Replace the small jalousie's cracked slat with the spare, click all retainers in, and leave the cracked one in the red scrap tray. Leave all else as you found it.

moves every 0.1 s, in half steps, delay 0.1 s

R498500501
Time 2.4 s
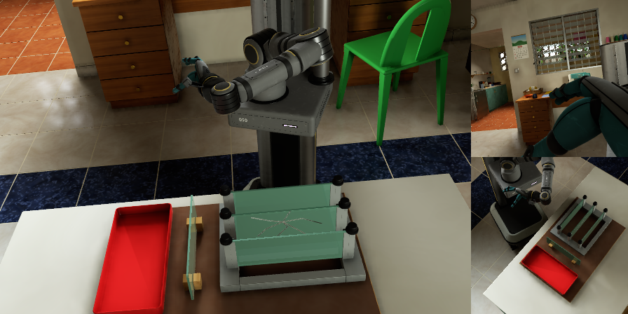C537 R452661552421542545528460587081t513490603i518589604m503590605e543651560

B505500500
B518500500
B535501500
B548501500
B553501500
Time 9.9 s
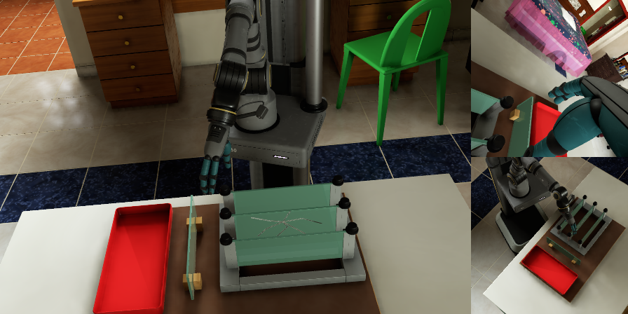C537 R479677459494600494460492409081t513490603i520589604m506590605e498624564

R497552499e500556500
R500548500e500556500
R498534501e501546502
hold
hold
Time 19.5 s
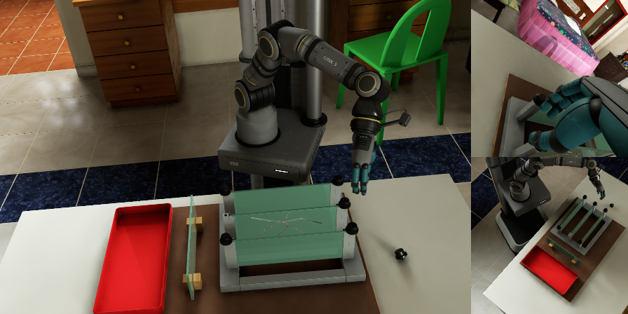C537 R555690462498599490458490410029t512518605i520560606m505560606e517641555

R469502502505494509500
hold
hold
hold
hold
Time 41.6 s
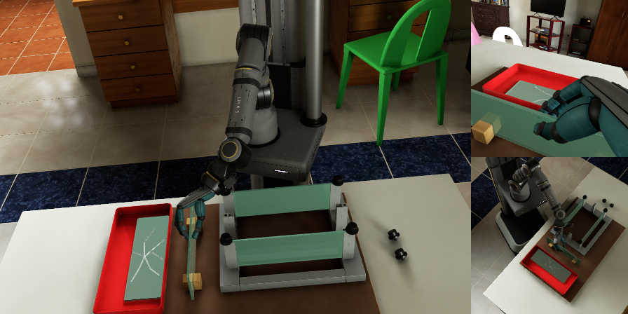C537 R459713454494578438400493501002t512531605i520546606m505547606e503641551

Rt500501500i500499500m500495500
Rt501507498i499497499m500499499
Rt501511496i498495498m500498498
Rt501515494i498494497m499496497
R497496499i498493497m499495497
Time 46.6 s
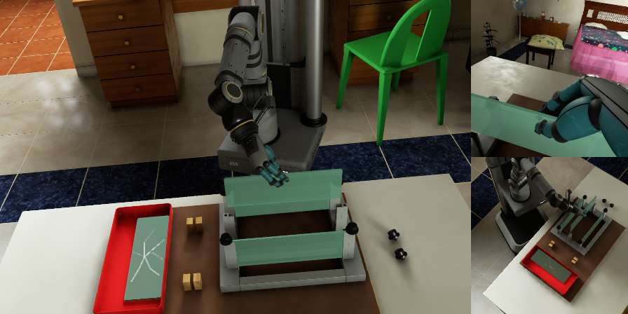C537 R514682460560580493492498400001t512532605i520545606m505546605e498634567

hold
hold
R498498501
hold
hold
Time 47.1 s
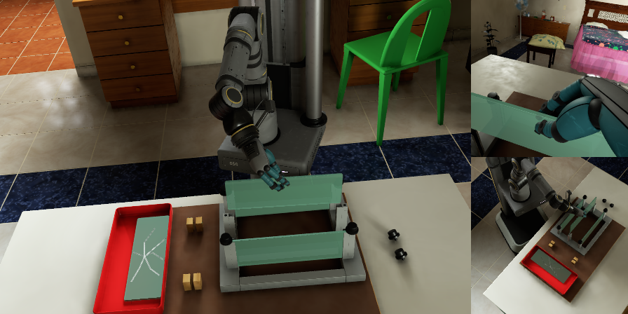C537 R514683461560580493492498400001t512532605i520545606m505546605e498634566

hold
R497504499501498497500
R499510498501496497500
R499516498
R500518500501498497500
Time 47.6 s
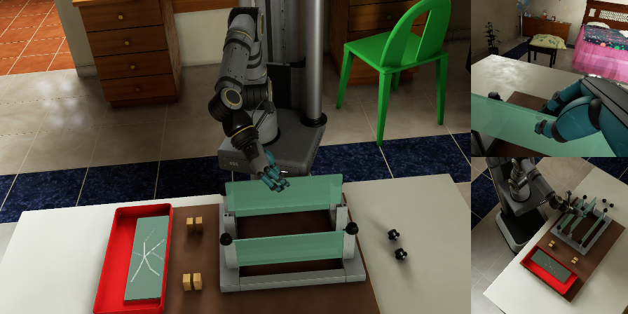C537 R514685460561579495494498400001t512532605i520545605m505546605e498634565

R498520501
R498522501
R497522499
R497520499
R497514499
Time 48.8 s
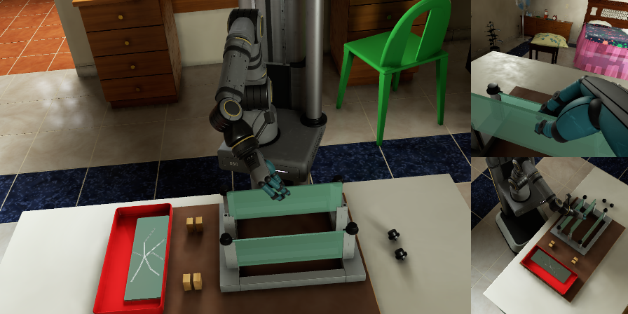C537 R514690460561579495494498400001t512532605i520545606m505546605e498635564

R498558501498500501500
R497564499
R498562501
R496556500
R497544502
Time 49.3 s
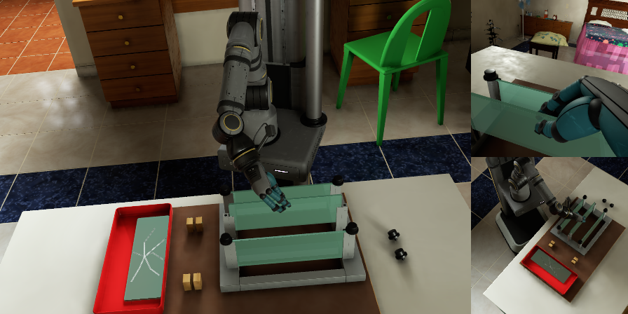C537 R514701460561579494494497400001t512532605i520545606m505546605e497636560

R498532501
Rm500494497
R498508501
hold
hold
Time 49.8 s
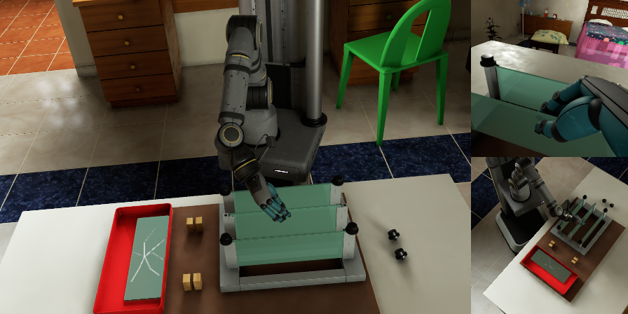C537 R514707460561579494494497400000t512533605i520545606m506546605e497637559

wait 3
R498496501
hold
hold
Rt502509497i499495498m499495497
R499498503t501503499i500498499m500498499
Rt500499500i500501500m500501500
Rt500499500i500501500m500501500
Rt500498500i499502500m500502500
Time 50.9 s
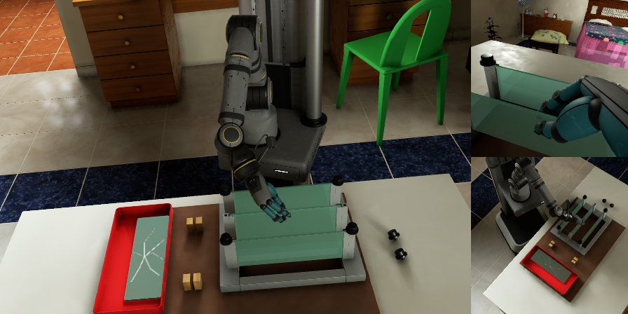C537 R514707461561579494493497400004t512531605i520547606m506548606e497637559

R498498501t500497500i500502500m500502500
Rt500494500i500506500m500505500
Rt501495500
Rt501497500i500503500m500502500
hold
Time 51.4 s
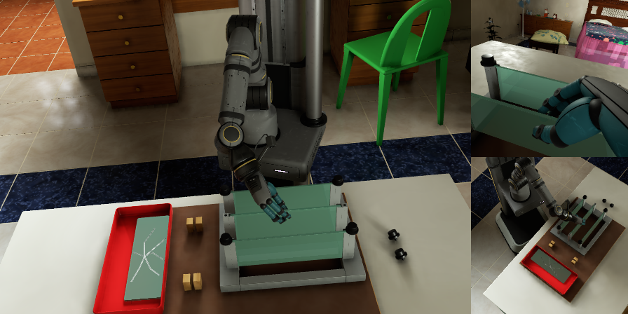C537 R514707461561579494494497400014t513526605i520553606m506553605e497637559

R498496501t500499500i500501500m500501500
R500474500
R504446500500504500500m500502500
R524418502500514500500t500493500i500507500m500507500
R551406507498524501500
R584422512499534503500
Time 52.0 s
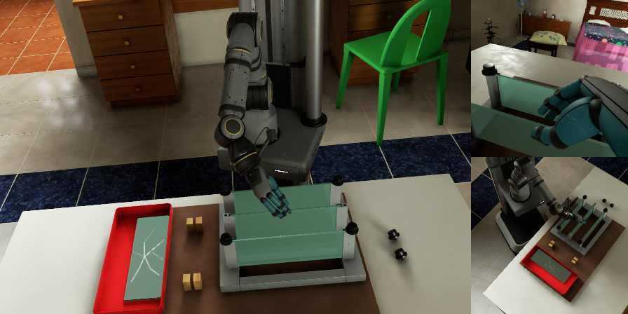C537 R516698461561579492490498401022t512522605i520557606m506557605e499635565

R609446514498540501500
R613470514498538501500
R605484512497534499500
R595490511497528499500
R592496513497526499500
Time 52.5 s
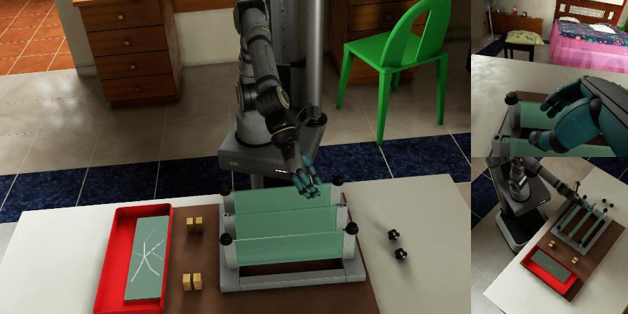C537 R536690463555580477466497406029t512519605i520560606m506560606e503633573

R593498512497528499500
R596498512497530499500
R605506512497534499500
R617518512495538499500
R611550510495542499500
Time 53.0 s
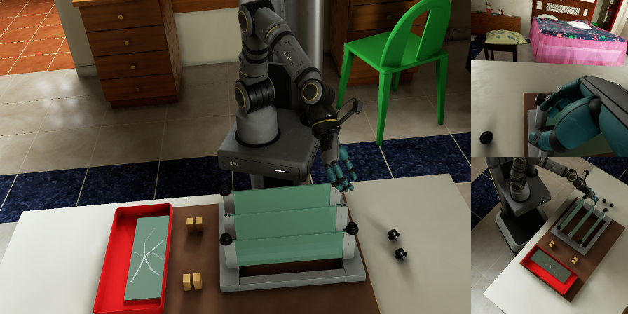C537 R556690466549580466448496415029t512519605i520560606m506560606e509634570

R590584506495540499500
R562612502496536500500e588540452
R540628501497532499500
R525618499497526499500
R516598500497520499500
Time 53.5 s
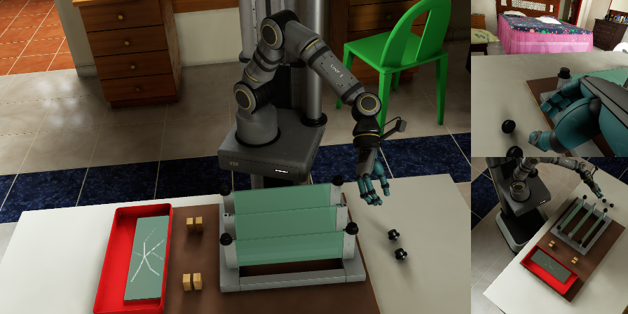C537 R572712466537579452426494433029t512519605i520560606m506560606e526642560

R509566499499512498500
R504534500500506500500
R500512500
hold
hold
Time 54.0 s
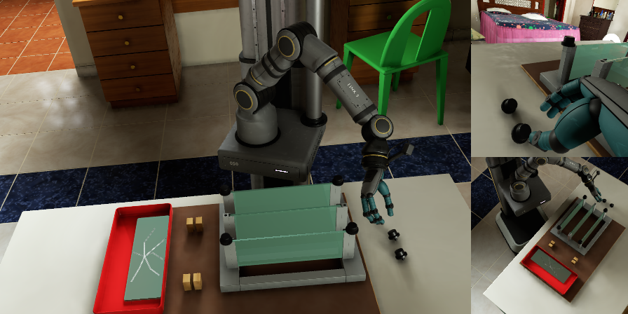C537 R574720466535579449423493437029t512519605i520560606m506560606e531645558

R509510495500508500500
R517522490500514500500
R523532484500516500500
R521534480500512500500
R514530480
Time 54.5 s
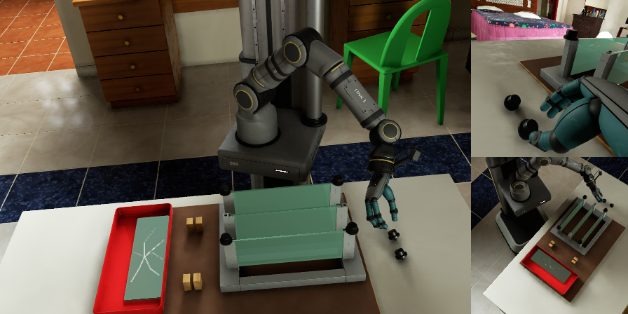C537 R577725464531579447418493443029t512519605i520560606m506560606e535650554

R510526482
R504518488499502498500
hold
hold
R499498498500500500500t500504500i500495500m500497500
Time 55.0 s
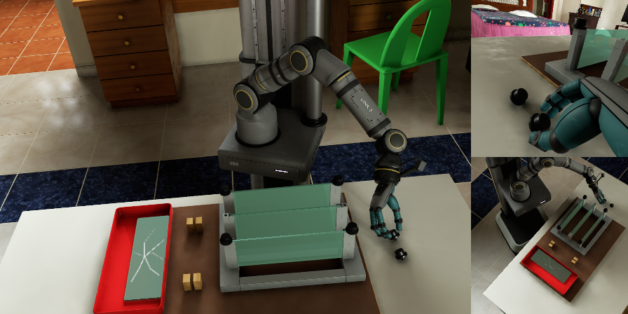C537 R578728462530579446417493444029t512519605i520560606m506560606e538654552

Rt500506500i500493500m500494500
Rt500506500i500493500
Rt500505500i500493500m500494500
Rt500505500i500493500m500494500
Rt500500499i500493500m500499500
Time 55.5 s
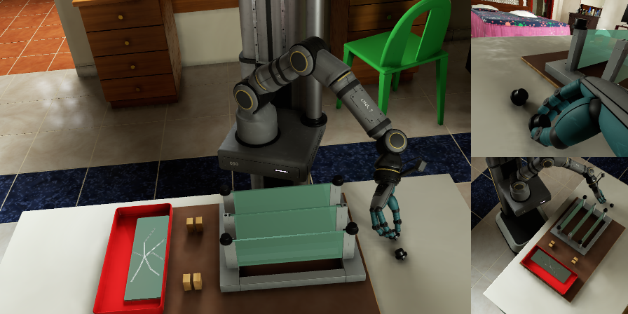C537 R578728462530579446417493444016t513524605i520551606m506554606e538654552

Rt500505498i499497498m499498498
Rt501512496i499495497m499495497
Rt502517495i498495497m499493497
Rt502513496i499495498m500495498
R498496501t502512497
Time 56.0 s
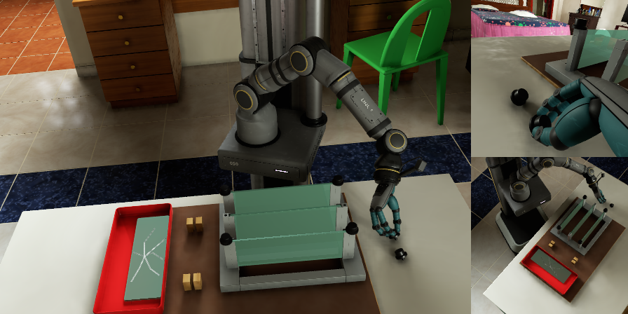C537 R578728462530579446417493444013t512526604i520550605m505553605e538654552

R497482502i499494498
R496466505t501512497m500494498
R494456506
R494458506
R495470503t501513496i499493498
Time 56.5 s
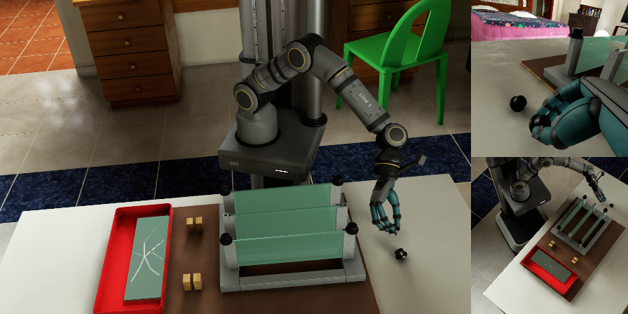C537 R578722462530579446418493444014t513526604i520550605m505553605e536651554

R497484502
hold
Rm500493497
Rt502514495
hold
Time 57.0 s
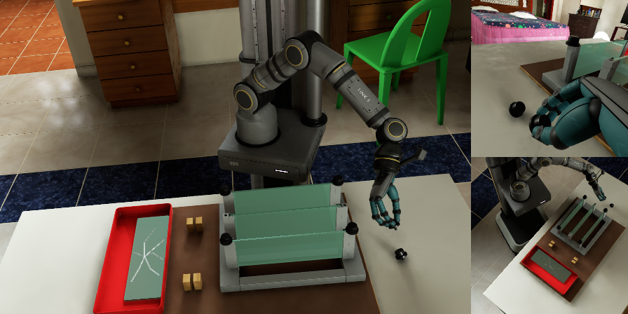C537 R578721463530579446417493444013t512526604i521550606m506553605e535650554

R495486499502498503500t502515495i498493497m499492497
R490466499508492509500i498492497
R485436498512486516500
R480412498518480522500
R476396496520476525500
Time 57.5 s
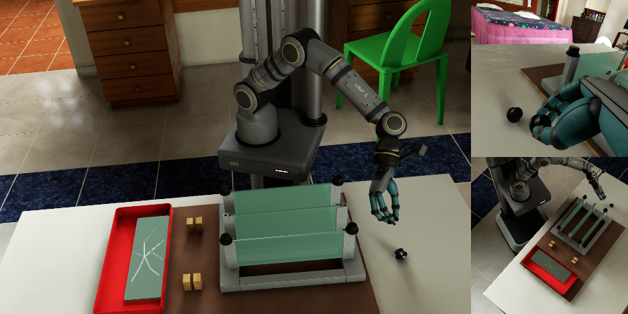C537 R576711463526585454423490437013t512526604i520550605m505553605e531647555

R475388497524474528500
R472392496525474529500
R467400496525474529500
R457418495525474529500
R446438495523474531500
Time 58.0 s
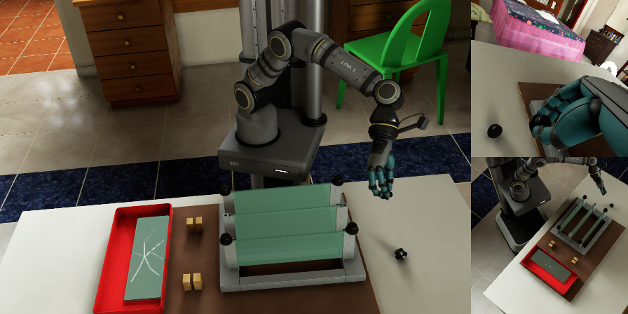C537 R569691462514595473438488422013t512526604i520550605m505553605e524643556

R434460495523474531500
R425476496523474531500
R422492495525474529500
R422506495524476528500
R434522495519480524500
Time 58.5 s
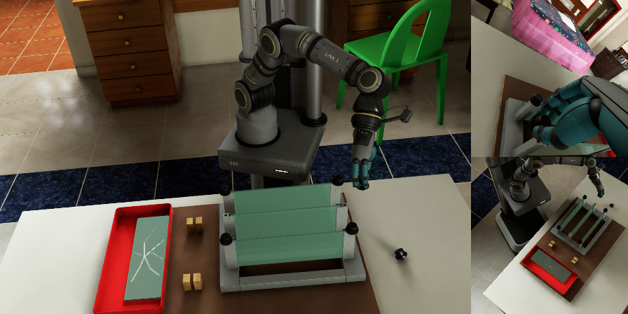C537 R555688462499599489454490412013t512526604i520550605m505553605e519641555

R453536496512486516500
R472536496508492509500
R486524499
R493512500
hold
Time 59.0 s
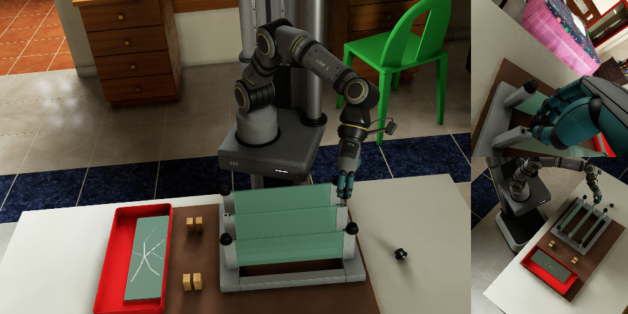C537 R549694462492600495461492408013t512526604i520550605m505553605e517641555

hold
hold
R500508500
R502516499
R502524499
R500524500
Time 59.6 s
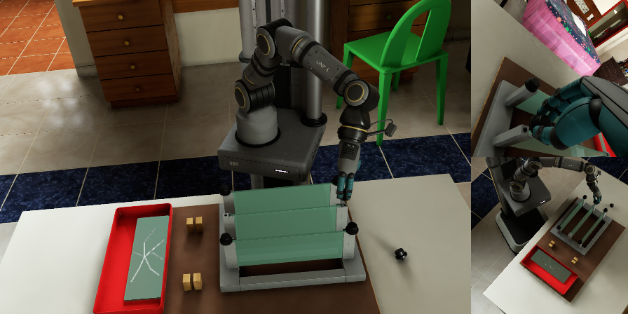C537 R549695462492600495461492408013t512526604i520550605m505553605e517641554

R499522498
R497518499
R497512499
hold
hold
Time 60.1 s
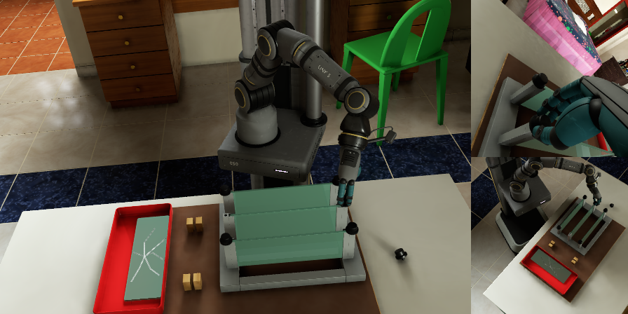C537 R550700461492600495461492408013t512526604i520550605m505553605e518642554

hold
R498506501
R498512501
R498516501
R499516498
R499518498
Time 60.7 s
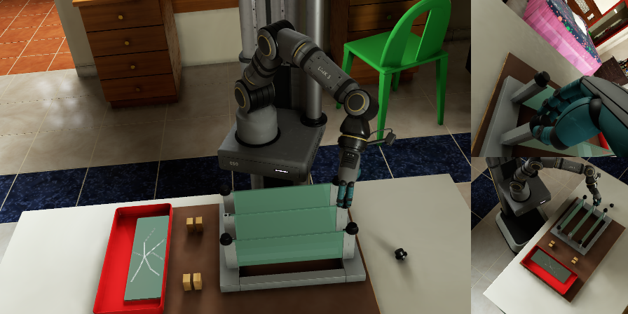C537 R550701461492600494461492408013t512526604i520550605m505553605e518642554

R499520498
hold
hold
R500510500
R498502501
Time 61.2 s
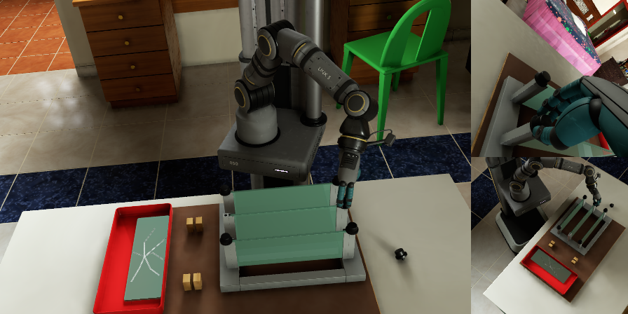C537 R550701461492600494461491409013t512526604i520550605m505553605e518642554

R498496501
R498494501
hold
R500494500
hold
hold
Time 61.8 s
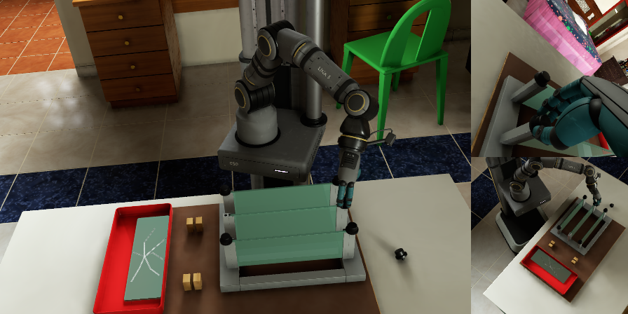C537 R550701461492600495460492408013t512526604i520550605m505553605e518642554

hold
R498496501t500508498i499496498m500496498
R498494501t501500500i500501500m500499500
R498474501t500499500m500501500
R500452500499500498500t500498500i500502500m500501500
R516440495493504492500t500498500i500502500m500502499
R534446491489510486500t500494500i500508500m500505500
R556462485484516477500i500508500m500505500
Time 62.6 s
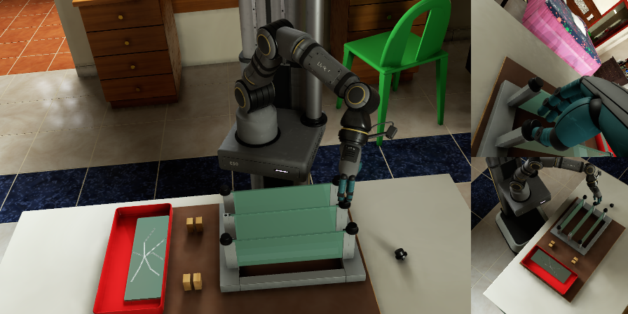C537 R552692461495600492459491409020t512523604i520554605m505556605e518641554

R569480482480520470500
R572500480476524468500m501502500
R568520480475524466500
R556540480475524466500
R545560482474524464500
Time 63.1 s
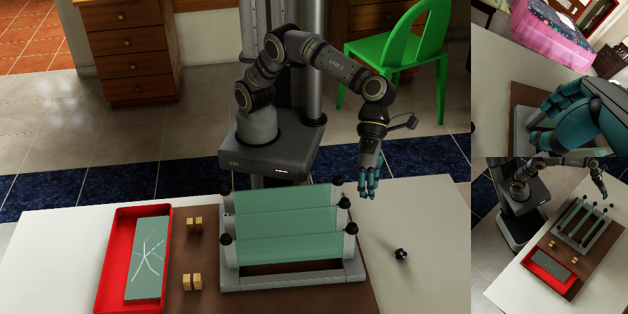C537 R567693456514596476443488419029t512519604i520560605m506560605e524645552

R535582484474522464500
R526598485475522466500
R520606486477522465500
R515604486478522467500
R510590489481518472500
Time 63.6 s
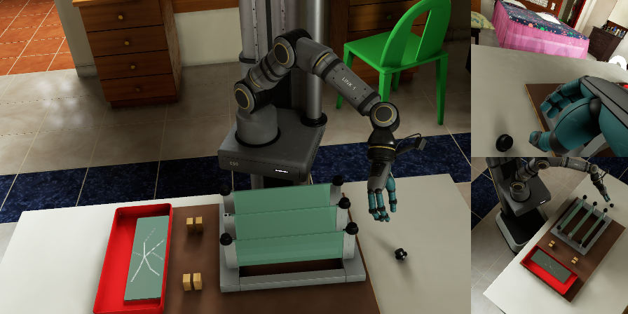C537 R573709453529586459429490430029t512519604i520560605m506560605e530649551

R508568493485514479500
R504540495
R501518497
R499506498499502498500
hold
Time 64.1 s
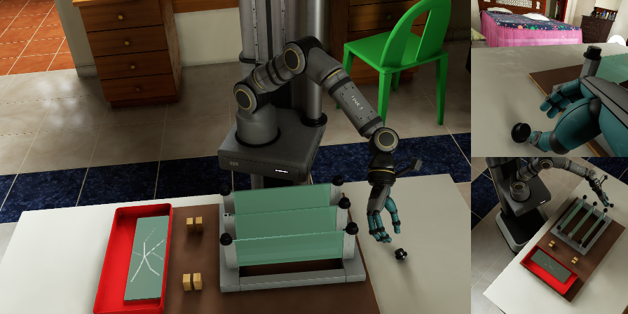C537 R574720451535579449423493437029t512519604i520560605m506560605e534652550

hold
R508512493500504500500
R517524485500508500500
R521532480498510501500
R520532479
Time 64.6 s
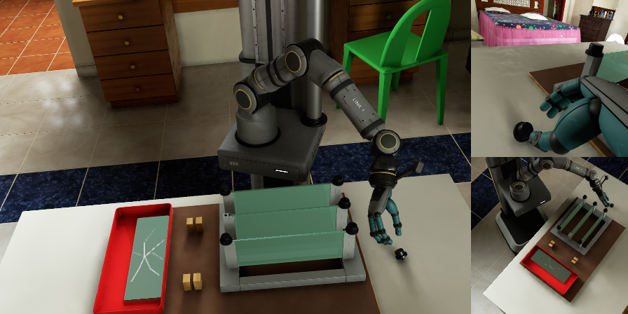C537 R576723449533579448421493439029t512519604i520560605m506560605e537656548

R515528482
R510524485
R504516488
hold
hold
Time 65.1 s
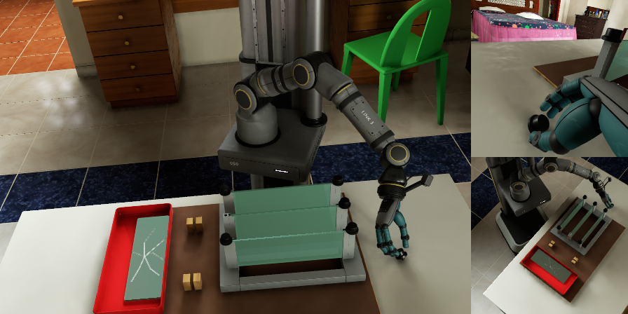C537 R579728446532579447420492441029t512519604i520560605m506560605e540662545

Rt500503500i500497500m500497500
Rt500505500i500495500m500494500
hold
Rt500504500i500495500m500494500
Rt500503500i500495500m500494500
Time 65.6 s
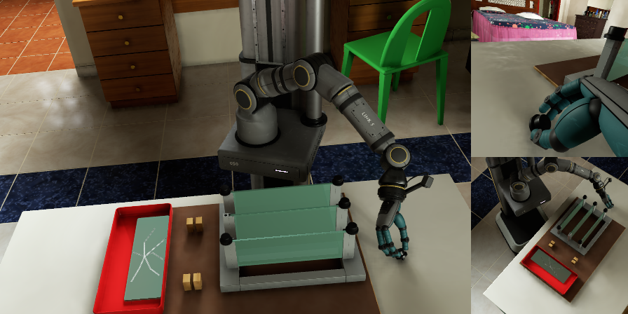C537 R579728446532579447420492441020t512523604i520555605m506555606e540662545

Rt500503500i500495500m500496500
Rt500498500i500495500m500500499
Ri500495500
R498500501i499494500
Rt501506499i499499499m499496499
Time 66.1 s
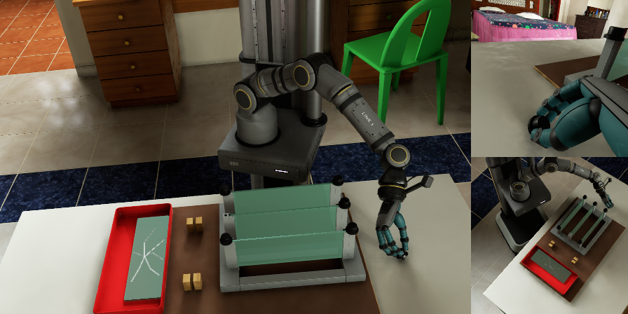C537 R579728446532579447420492441017t512521604i521548606m506553605e540662545

Rt501512498i499499499m499494499
Rt501511498
R498496501t501510498i499496499
R497482502t501510497i499494498m500494497
R495466503t500511497
